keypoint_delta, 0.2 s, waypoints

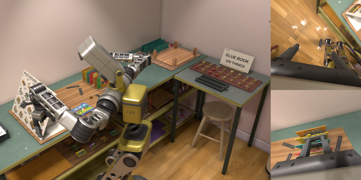R -326 1029 2006, -54 63 56, 71 -1 70, 34. L -438 856 1018, 0 100 0, 26 0 96, 110. Base. Camera 1185, -1 54 84, 100 1 0

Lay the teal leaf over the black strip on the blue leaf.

R503504509498498500498498500 L500500500 B500500500
